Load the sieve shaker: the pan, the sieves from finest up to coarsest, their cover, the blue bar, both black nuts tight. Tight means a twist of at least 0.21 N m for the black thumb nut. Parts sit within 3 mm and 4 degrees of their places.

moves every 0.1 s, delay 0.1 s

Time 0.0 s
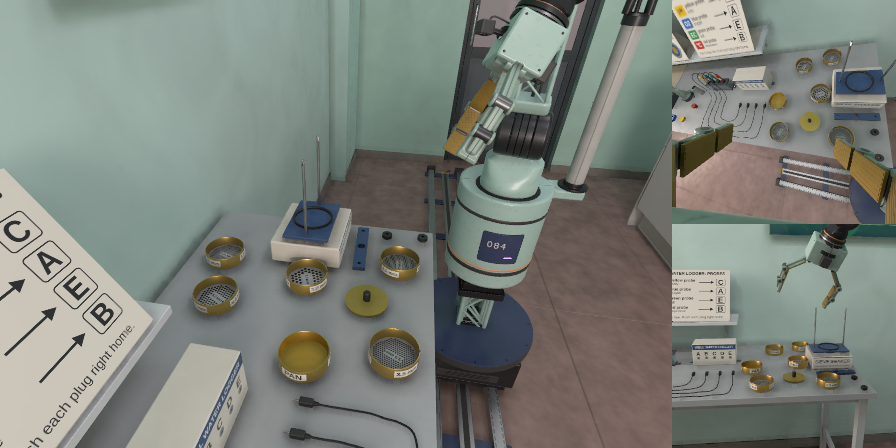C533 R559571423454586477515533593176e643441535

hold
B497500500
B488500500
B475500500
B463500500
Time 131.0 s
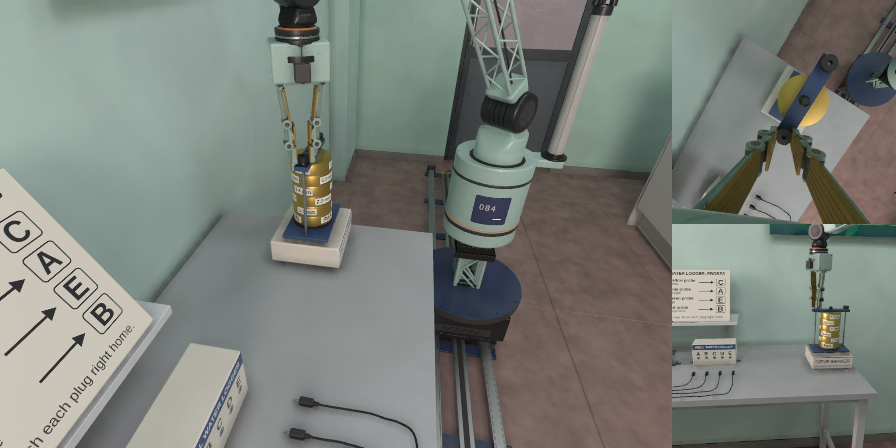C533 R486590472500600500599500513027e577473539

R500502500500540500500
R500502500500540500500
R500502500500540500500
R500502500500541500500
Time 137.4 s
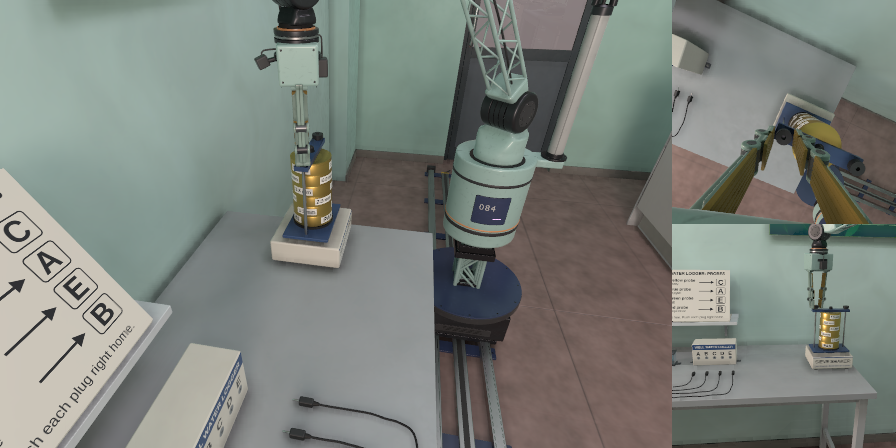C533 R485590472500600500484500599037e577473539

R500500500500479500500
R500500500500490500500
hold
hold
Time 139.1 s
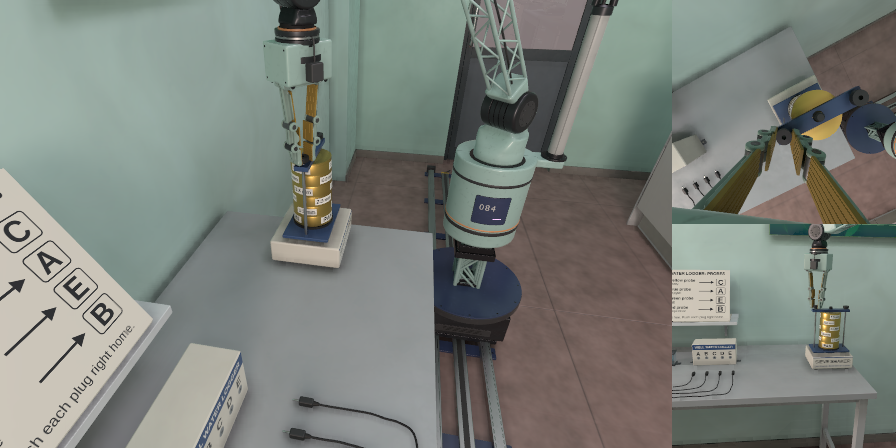C533 R485590472500600500578500562028e577473539

R500500500500540500500
R500500500500539500500
R500500500500539500500
R500500500500540500500
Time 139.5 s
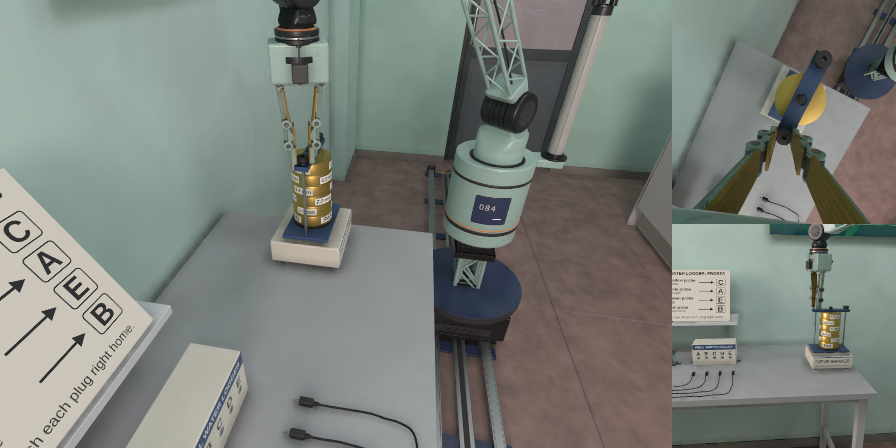C533 R485590472500600500600500505028e577473539

R500500500500540500500
R500500500500540500500
R500500500500539500500
R500500500500539500500
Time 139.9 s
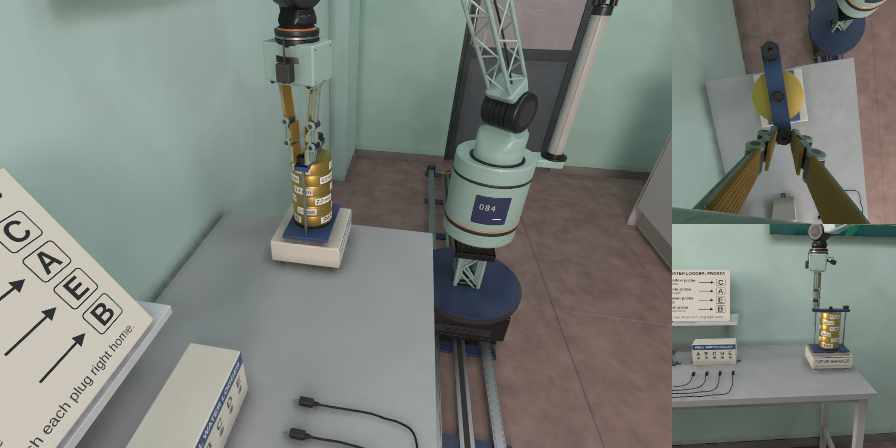C533 R485590472500600500584500446028e577473539

R500500500500540500500
R500500500500540500500
R500500500500540500500
R500500500500540500500
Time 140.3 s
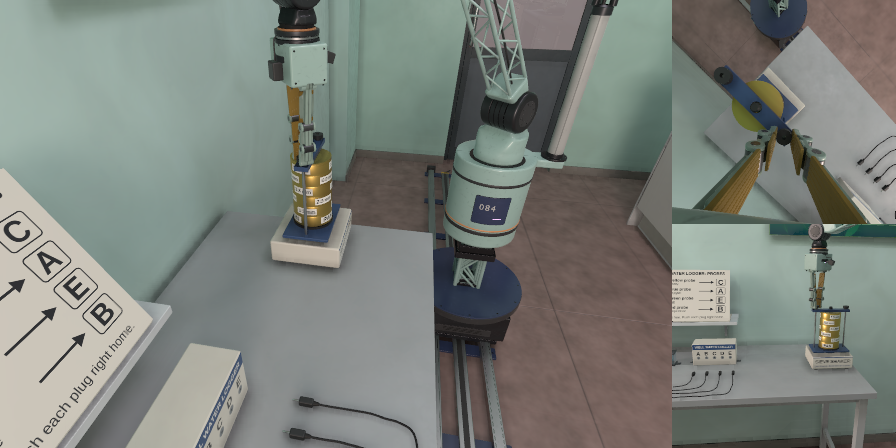C533 R485590472500600500538500407028e577473539

R500500500500539500500
R500500500500539500500
R500500500500539500500
R500500500500540500500
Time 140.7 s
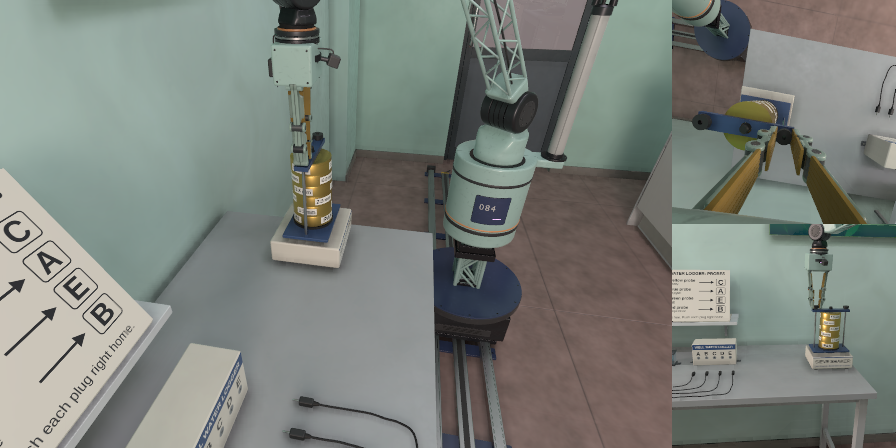C533 R485590472500600500477500403028e577473539

R500500500500540500500
R500500500500539500500
R500500500500539499500
R500500500500540499500
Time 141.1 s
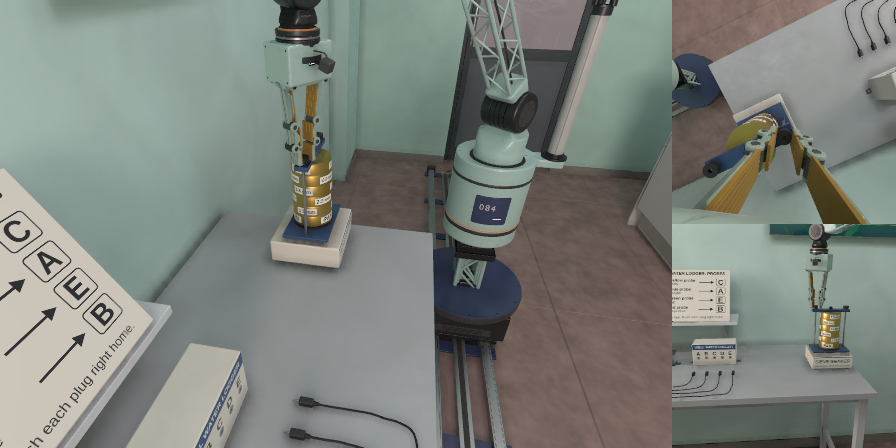C533 R486591472500600500425499434028e577473539

R500500500500540500500
R500500500501540500500
R500500500500539499500
R500500500500539500500
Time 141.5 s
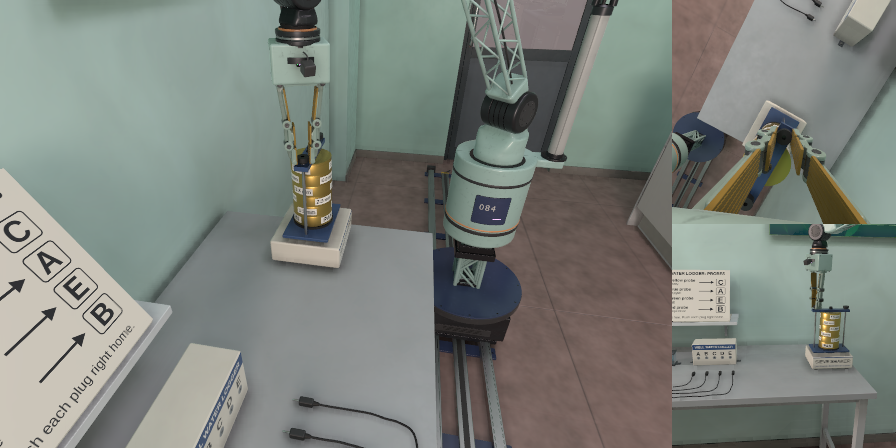C533 R486591472500600500400500490028e577473539

R500500500500540500500
R500500500500540499500
R500500500500536500510
R500500500500523500509
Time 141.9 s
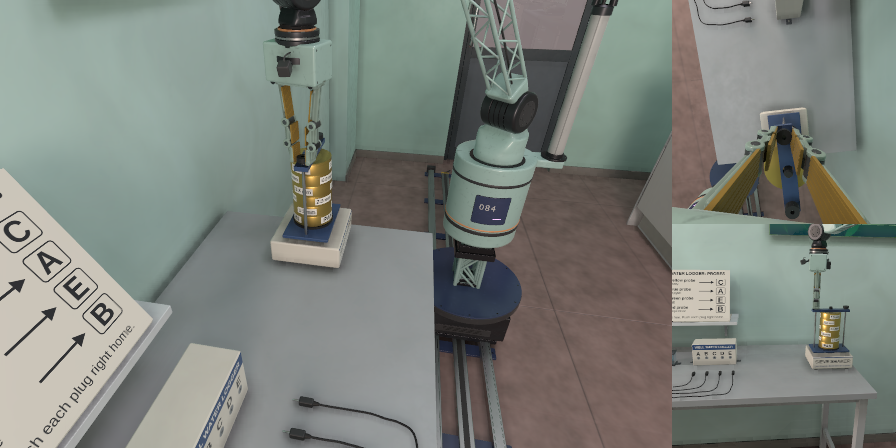C533 R485591472500600500413500550028e577473539

R500500500499506500500
R500500500500484500500
R500500500500467500500
R499501500500460500500
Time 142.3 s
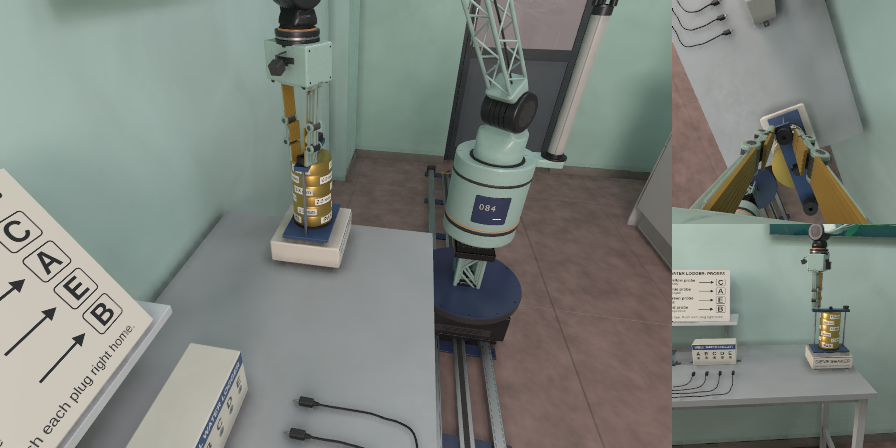C533 R486590472500600500419500558037e577473539

R500500501500459500500
R500500500500460500500
R500500500500461500500
R500500500500461500500
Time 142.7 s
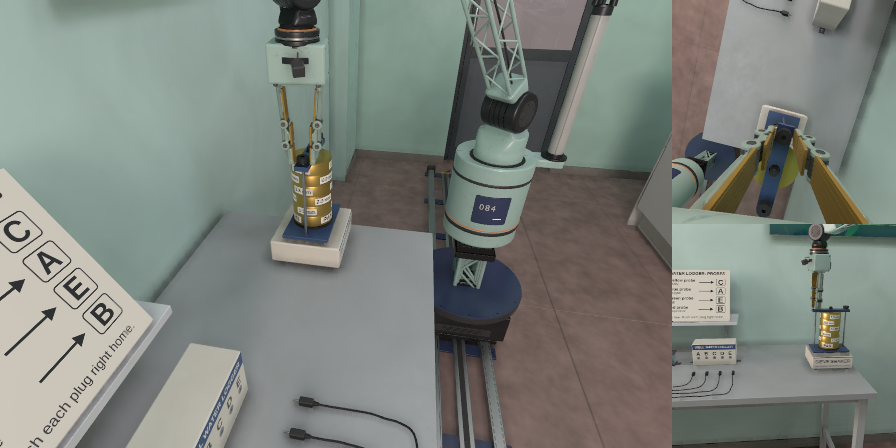C533 R485591472500600500400500500037e577473539

R500500500500460500500
R500500500500460500500
R500500500500461500500
R500500500500461500500
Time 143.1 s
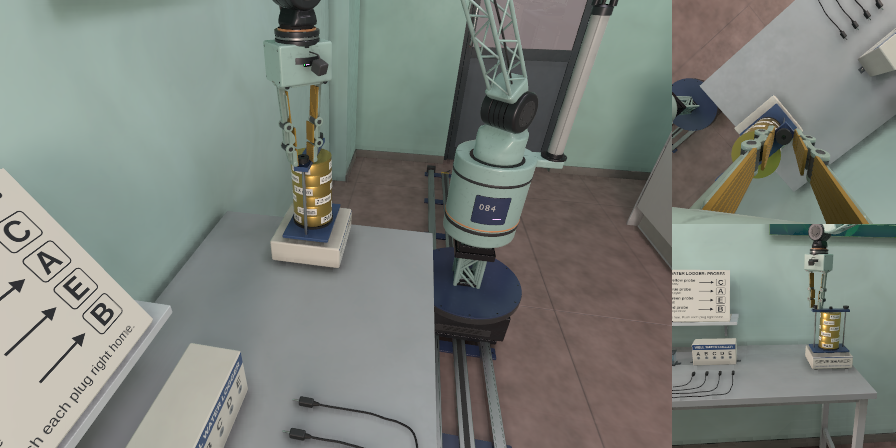C533 R485591472500600500419500442037e577473539

R500500500500460500500
R500500500501460500500
R500500500501461500500
R500500499500461500500
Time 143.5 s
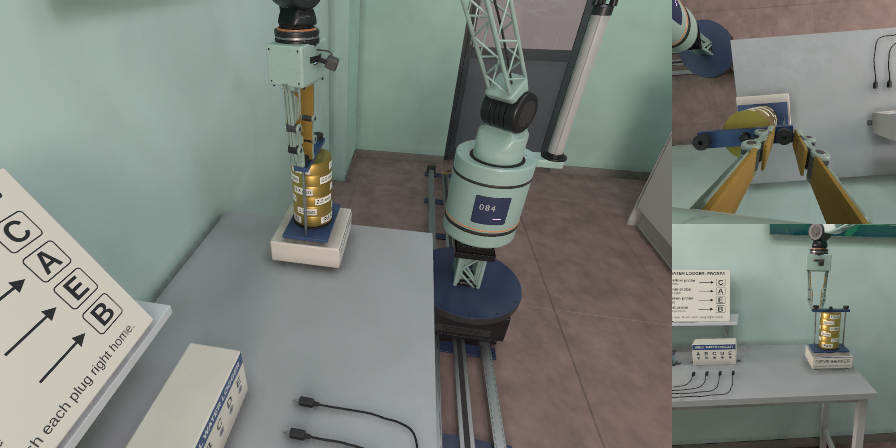C533 R485591472500600500467500405037e577473539

R500500500500461500500
R500500500500461500500
R500500500500460500500
R500500500500460500500
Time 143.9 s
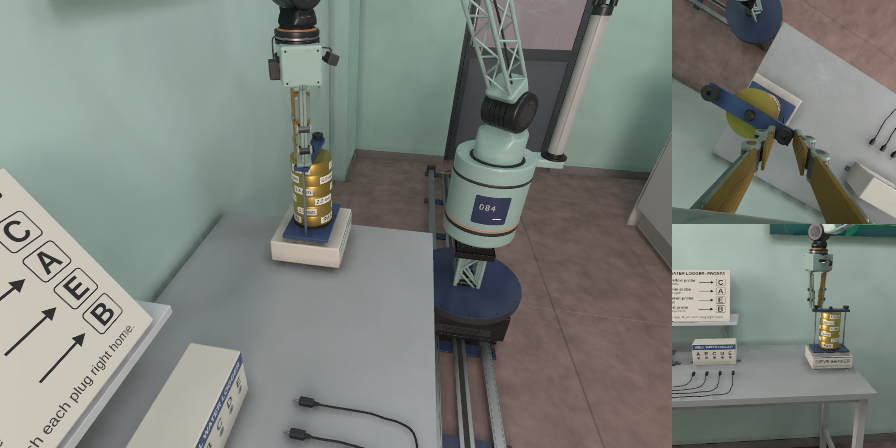C533 R485591472500600500528500404037e577473539

R500500500500461500500
R500500500500461500500
R500500500500460500500
R500500500500460500500
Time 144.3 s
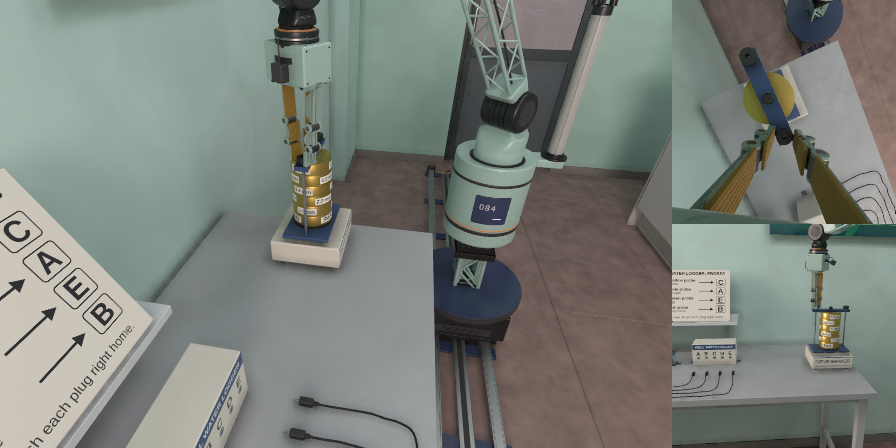C533 R485591472500600500578500438037e577473539

R500500500500461500500
R500500500500461500500
R500500500500461500500
R500500500500461500500
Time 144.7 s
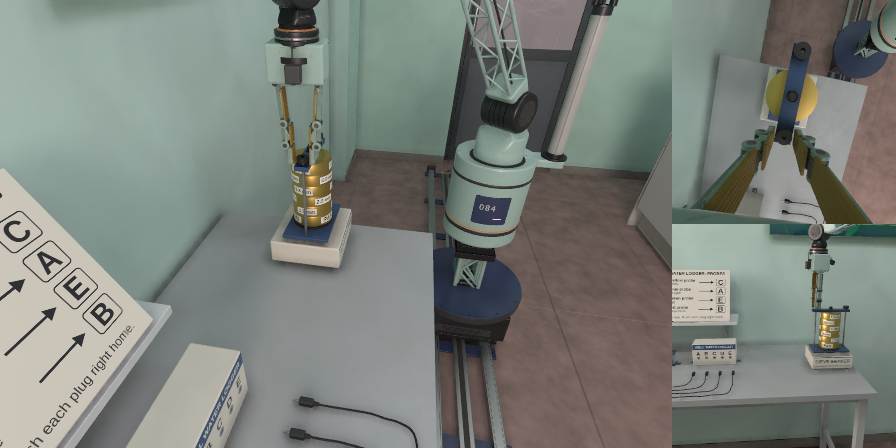C533 R485591472500600500600500495037e577473539

R500500500500460500500
R500500500500460500500
R500500500500461500500
R500500500500461500500
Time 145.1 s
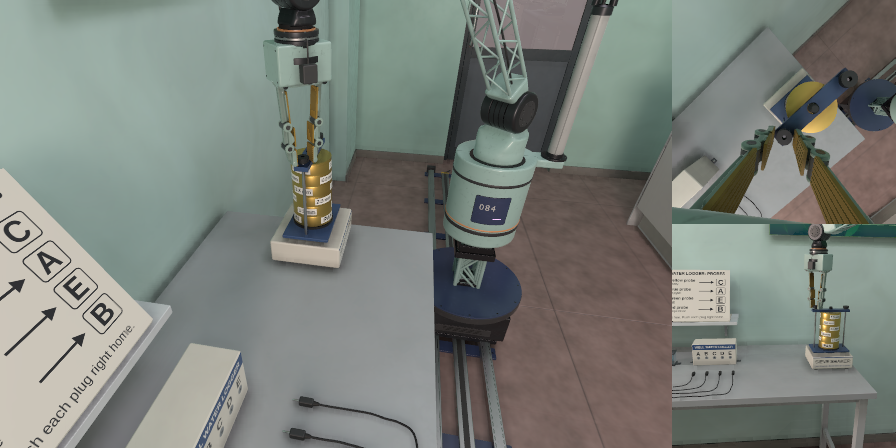C533 R485591472500600500584500554037e577473539

R500500500500460500500
R500500500500460500500
R500500500500461500500
R500500500500461500500
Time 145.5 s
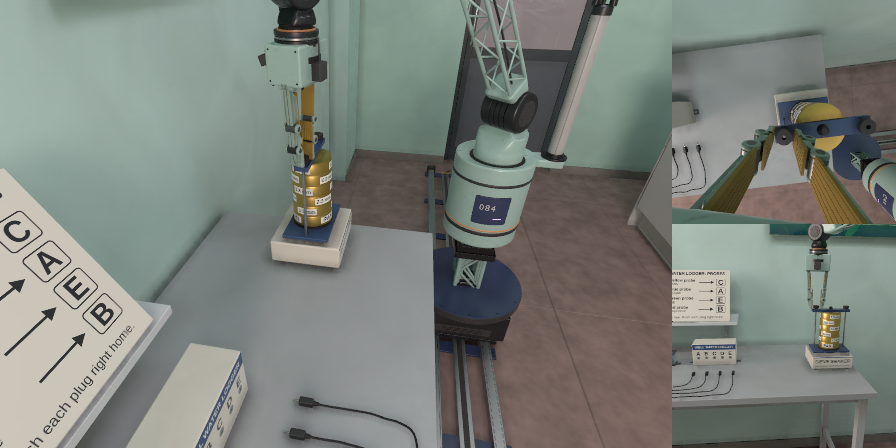C533 R485591472500600500537500593037e577473538

R500500500500460500500
R500500500500460500500
R500500500500467500475
R500500500500480500500
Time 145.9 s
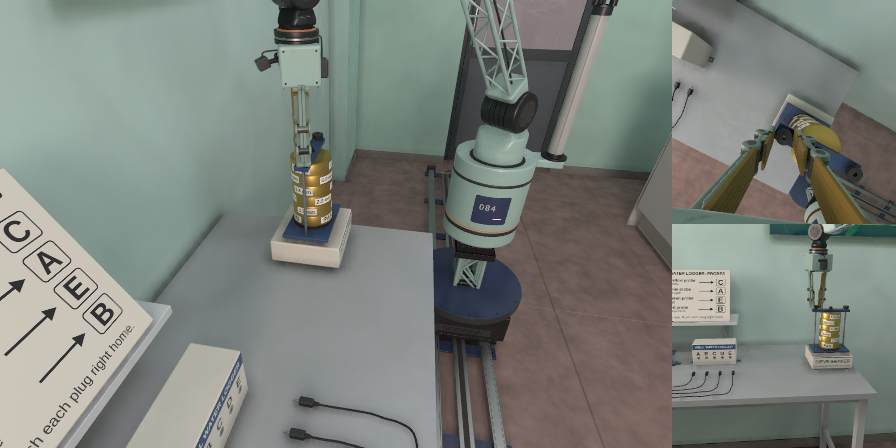C533 R485591472500600500476500597037e577473538

R500500500499490500500
hold
R500500500500500500500
hold
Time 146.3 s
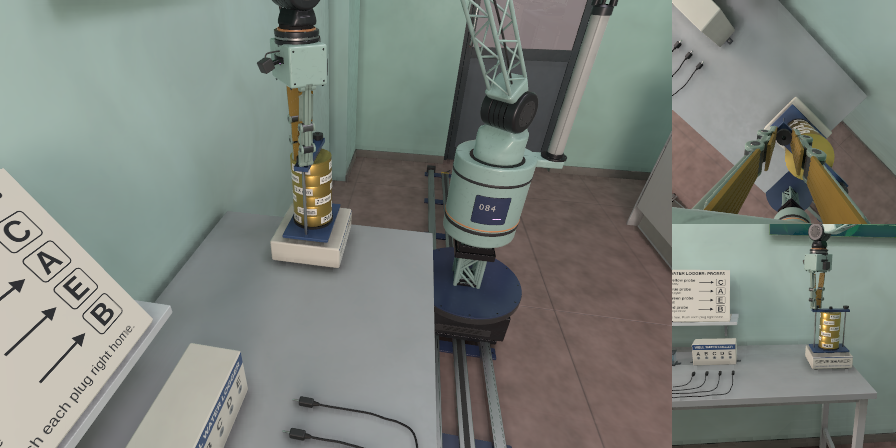C533 R485591472500600500457500590028e577473539

hold
hold
hold
R500500500500517500500
R500500500500534500500
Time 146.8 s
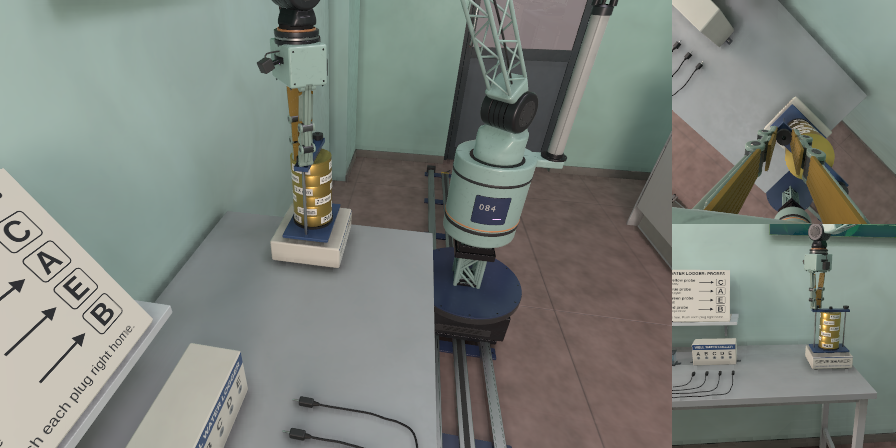C533 R485591472500600500460500592028e577473539

R500500500500540500500
R500500500500540500500
R500500500500539500500
R500500500500539500500
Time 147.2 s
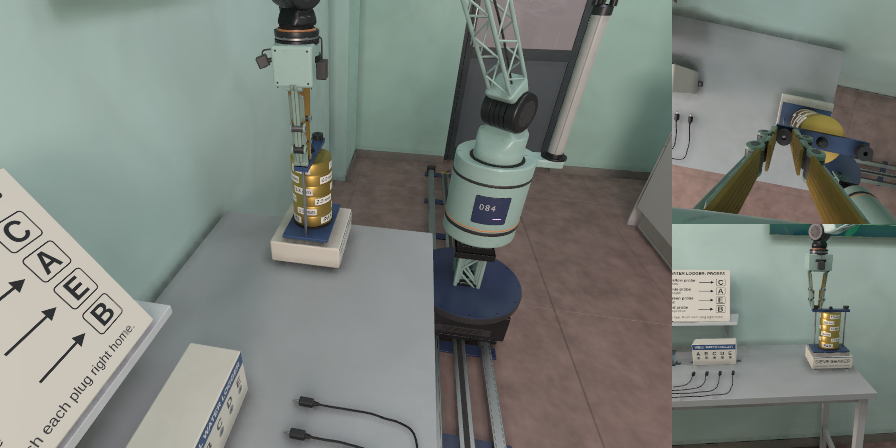C533 R485591472500600500521500598028e577473539

R500500500500540500500
R500500500500540500500
R500500500500539500500
R500500500500540500500
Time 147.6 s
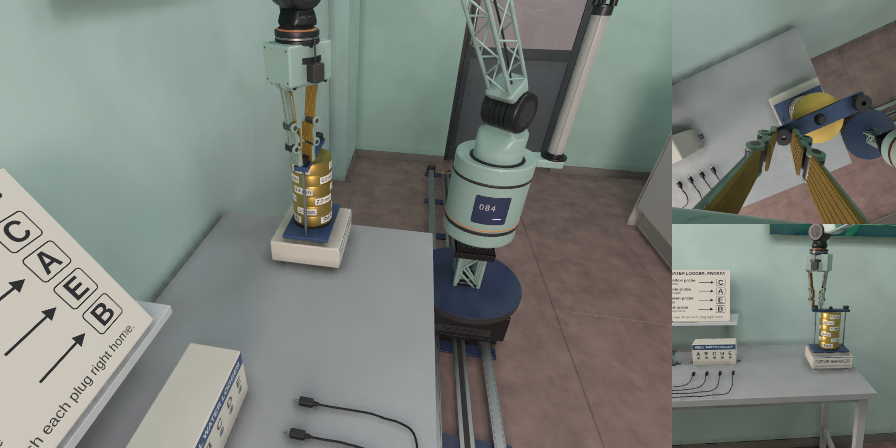C533 R485591472500600500574500568028e577473539

R500500500500540500500
R500500500500539500500
R500500500500540500500
R500500500500540500500
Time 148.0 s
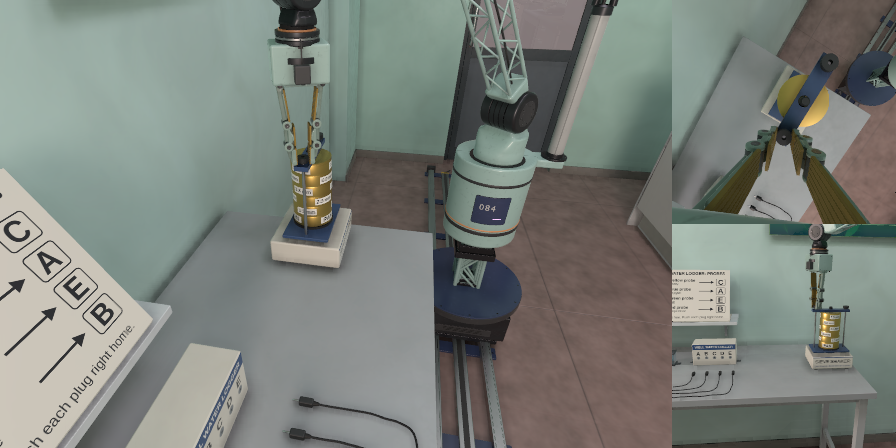C533 R485591472500600500599500513028e577473539

R500500500500539500500
R500500500500539500500
R500500500500540500500
R499500500500540500500
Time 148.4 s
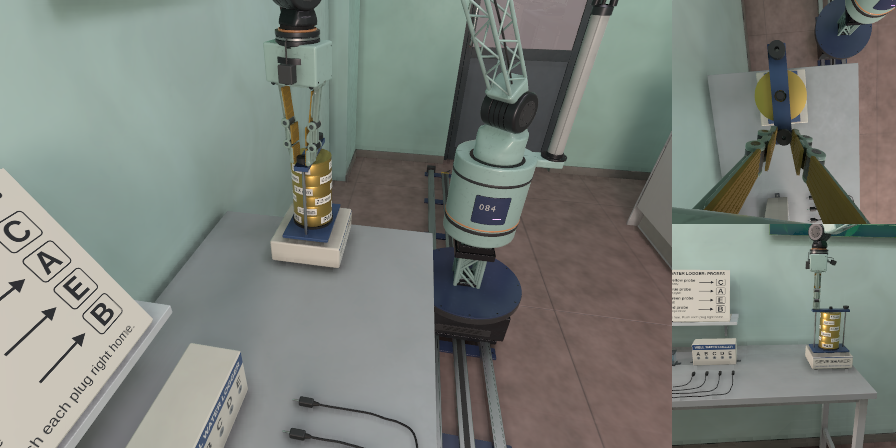C533 R486591472500600500588500453028e577473539

R499500500500539500500
R499500500500540500500
R499500500500540500500
R499500500500539500500
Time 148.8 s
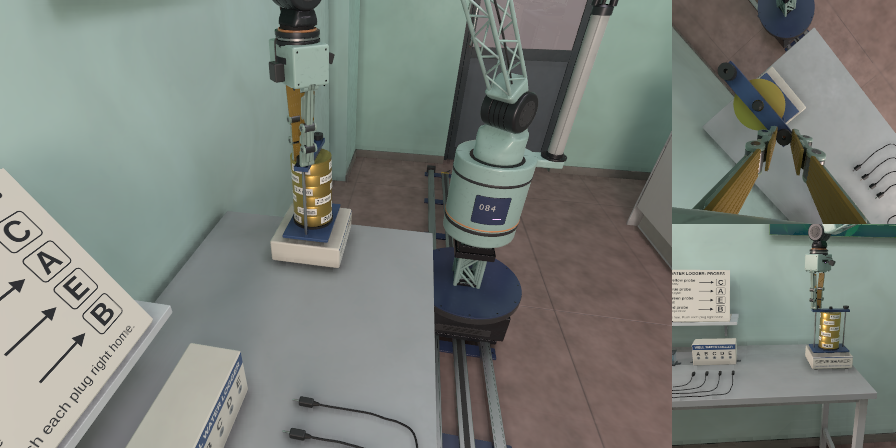C533 R486591472500600500544500410028e577473539

R499500500500539500500
R499500500500540500500
R499500500500540500500
R499500500500540500500
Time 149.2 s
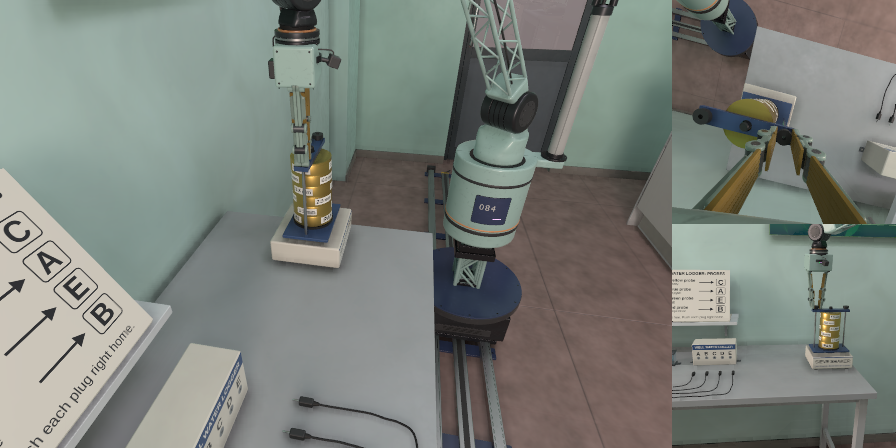C533 R486591472500600500484500401028e577473538

R499500500500539500500
R499500500500539500500
R499500500500540500500
R499500500500540500500
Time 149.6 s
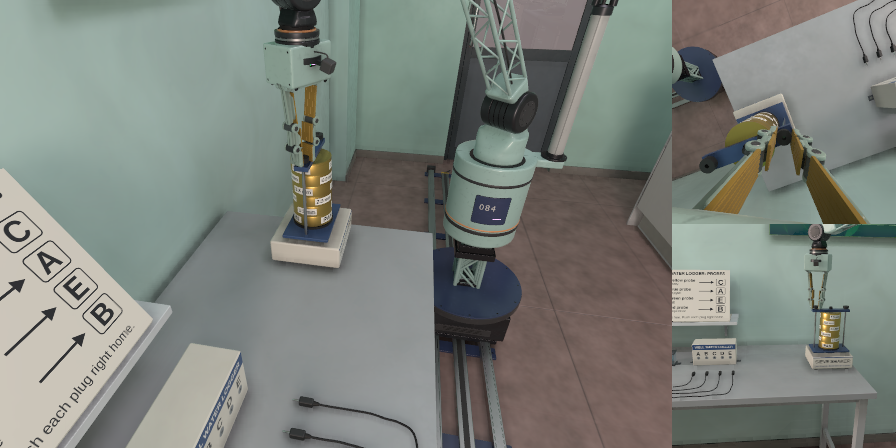C533 R486591472500600500430500429028e577473539

R499500500500539500500
R499500500500540500500
R500500500500540500500
R500500501500539500500
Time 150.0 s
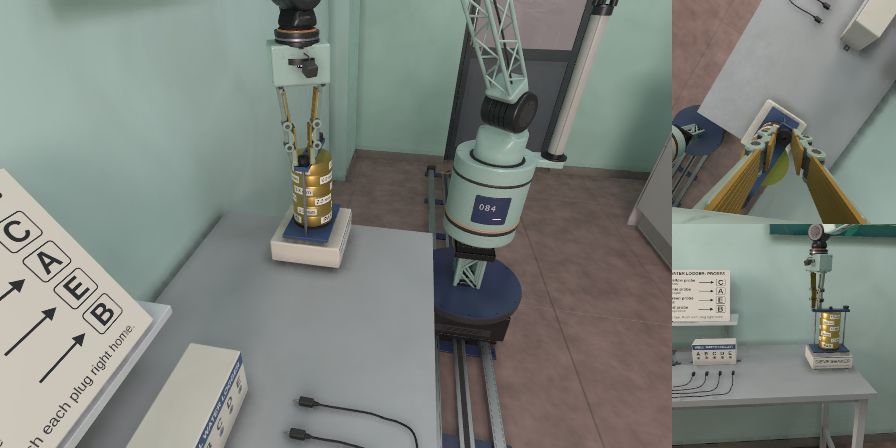C533 R486591472500600500403500475028e577473539

R500500501500539500500
R500500501500540500500
R500500500500540500500
R500500500500536500510
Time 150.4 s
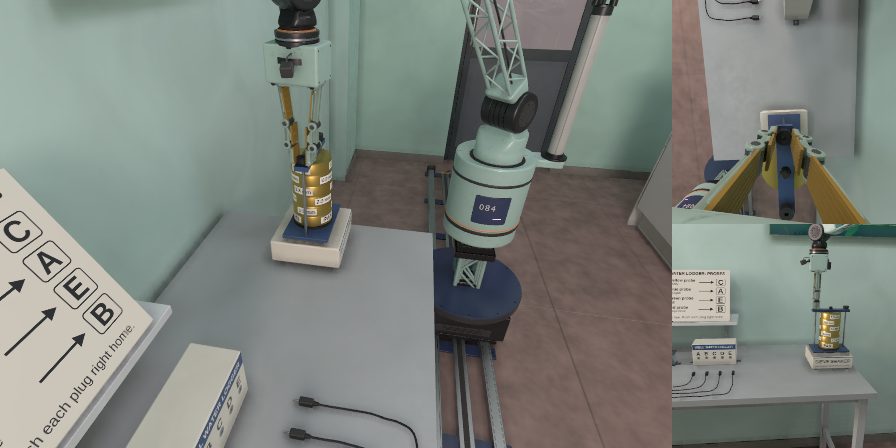C533 R485591472500600500407500536028e577473539

R500500500500523500509
R500500500500506500500
R500500500500484500500
R500499501500467500500
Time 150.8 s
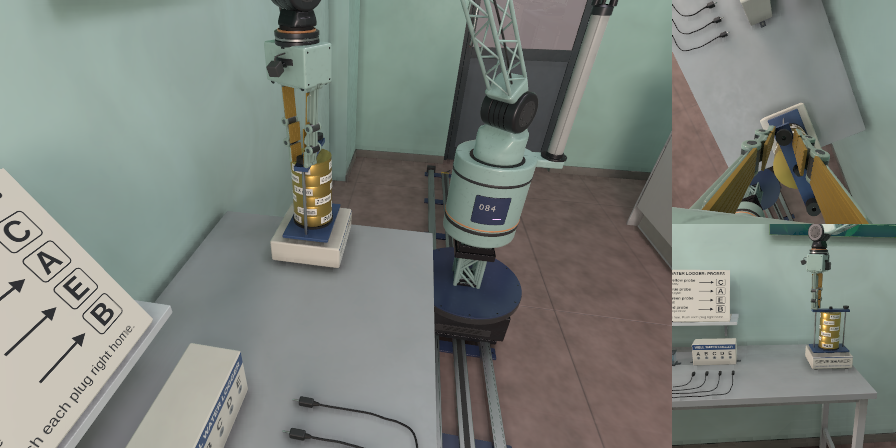C533 R485591472500600500423500563037e577473539

R500500500500460500500
R500500500500460500500
R500500500500460500500
R500500500500460500500
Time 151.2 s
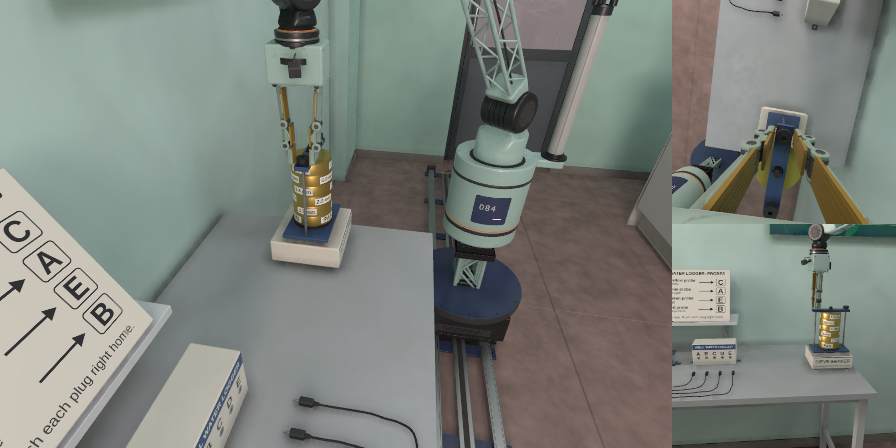C533 R485591472500600500400500509037e577473539

R500500500500460500500
R500500500500460500500
R500500500500461500500
R500500500500461500500
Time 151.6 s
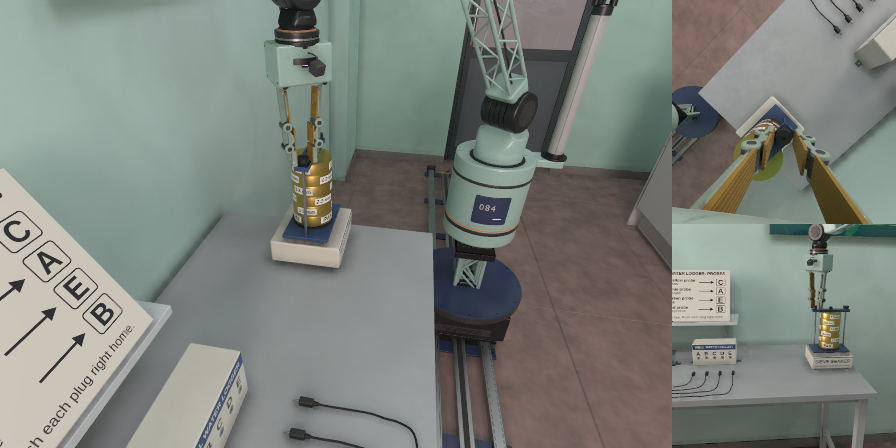C533 R485591472500600500414500449037e577473539

R500500500500461500500
R500500500500460500500
R500500500500460500500
R500500500500461500500
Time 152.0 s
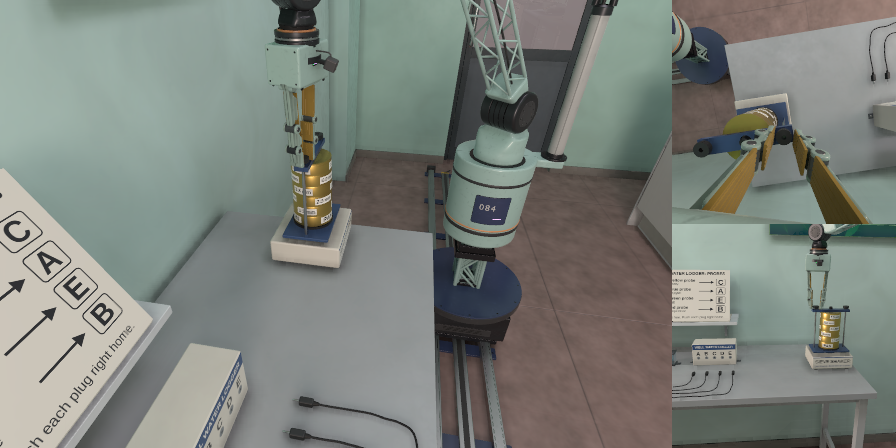C533 R485591472500600500460500408037e577473539

R500500500500461500500
R500500500500460500500
R500500500500460500500
R500500500500461500500
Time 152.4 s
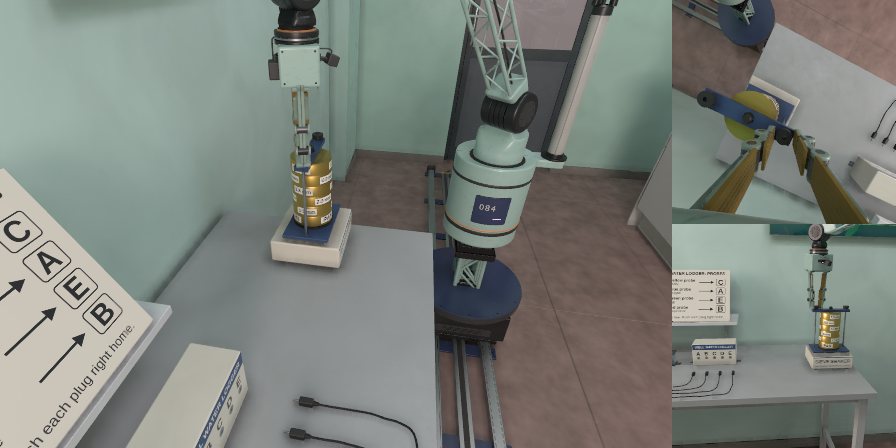C533 R485591472500600500521500402037e577473539

R500500500500461500500
R500500500500460501500
R500500500500460501500
R500500500500461500500
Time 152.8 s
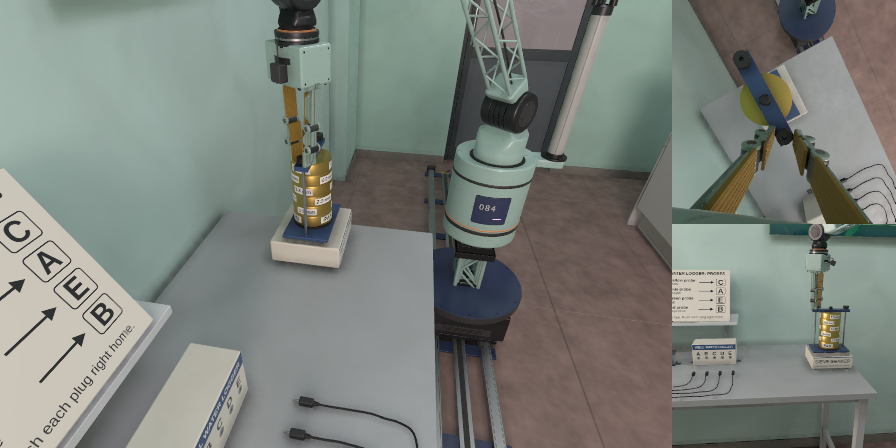C533 R485591472500600500574500432037e577473539

R500500500500461500500
R500500500500461500500
R500500500500460500500
R500500500500460500500
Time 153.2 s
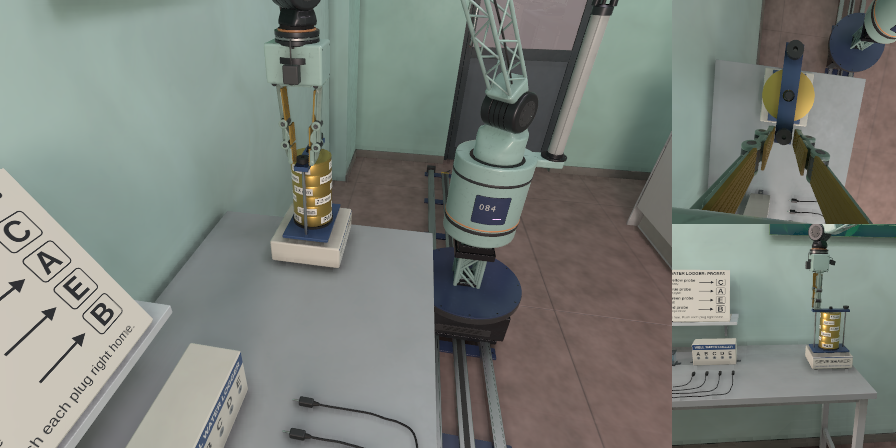C533 R485591472500600500599500487037e577473539

R500500500500461500500
R500500500500461500500
R500501500500460500500
R500500500500460501500
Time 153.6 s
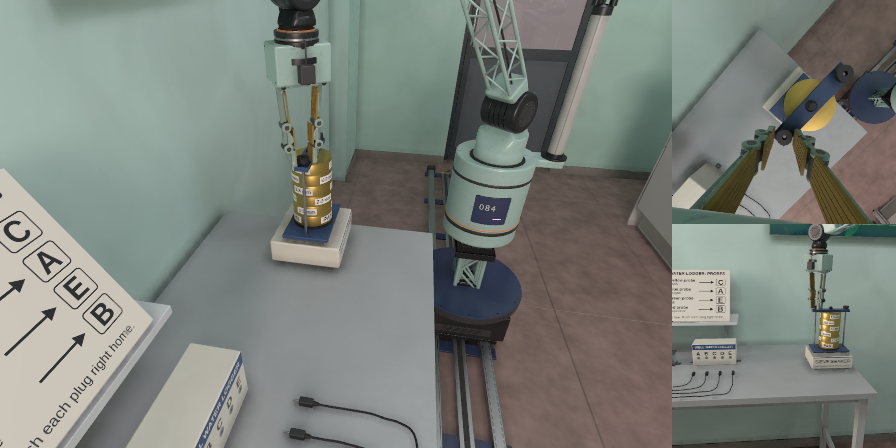C533 R485591472500600500588500547037e577473539

R500499500500461501500
R500500500500461500500
R500500500500461500500
R500500500500461500500
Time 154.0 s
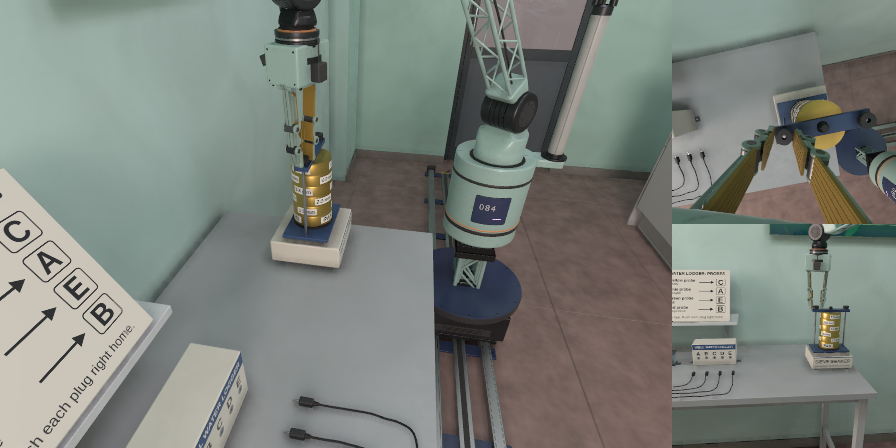C533 R485591472500600500545500590037e577473539

R500500500500460500500
R500500500500460500500
R500500500500461500500
R500500500500467500475
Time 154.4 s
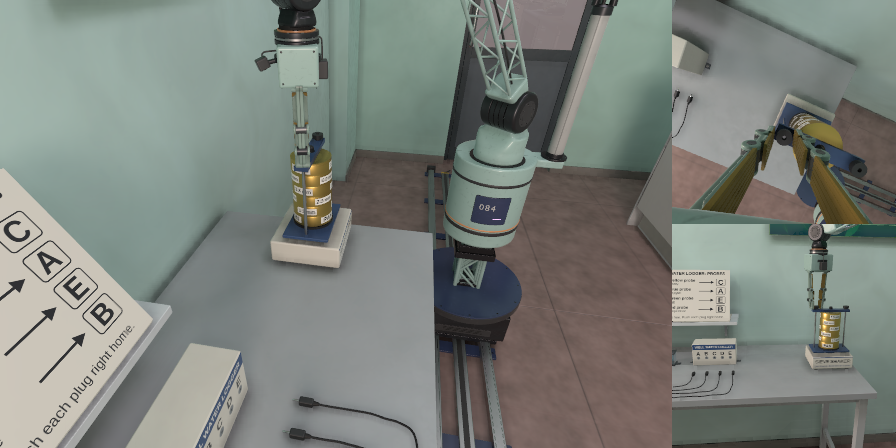C533 R485591472500600500484500599037e577473539

R500500500500479500500
R500500500500490500500
hold
R500500500
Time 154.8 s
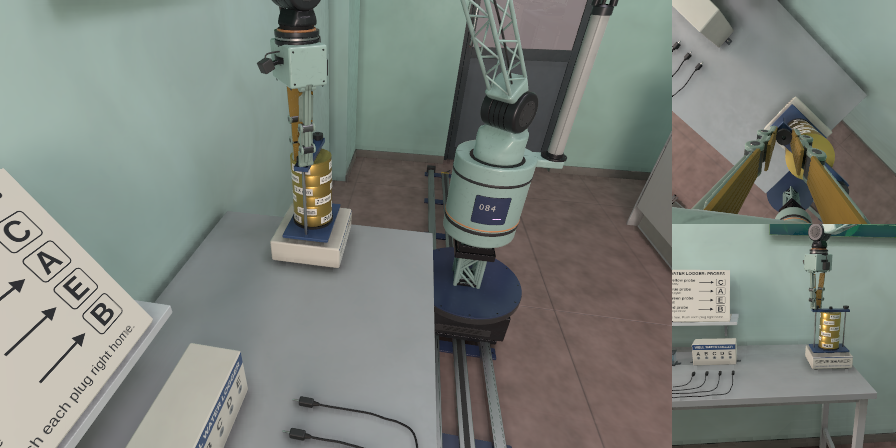C533 R485591472500600500457500590028e577473539

R500500500500500500500
hold
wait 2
R500500500500517500500
R500500500500534500500
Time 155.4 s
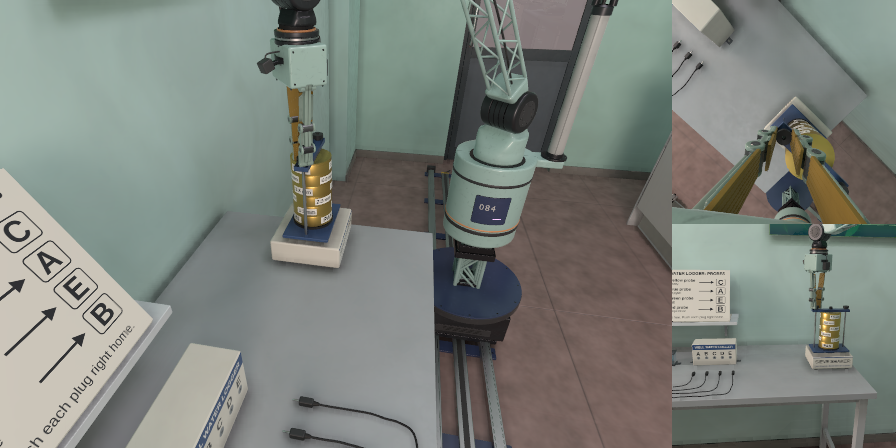C533 R485591472500600500460500592028e577473539

R500500500500540500500
R500500500500540500500
R500500500500540500500
R500500500500539500500
